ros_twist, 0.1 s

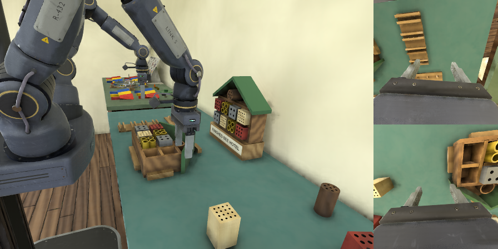R 432 -229 913, 0 0 -100, 0 100 0, 72. L 425 393 938, 0 -1 -100, 18 98 -1, 80. Base. Camera 223 -758 1201, 36 87 -35, 93 -36 4

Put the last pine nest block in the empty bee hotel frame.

right_twist: {linear: {x: 0.015, y: -0.276, z: 0.000}, angular: {x: 0.00, y: 0.00, z: 0.00}}
right_gripper: {position: 0.072}
left_twist: {linear: {x: 0.000, y: 0.000, z: 0.000}, angular: {x: 0.00, y: 0.00, z: 0.00}}
left_gripper: {position: 0.080}
cmd_vel: {linear: {x: 0.000, y: 0.000}, angular: {z: 0.00}}
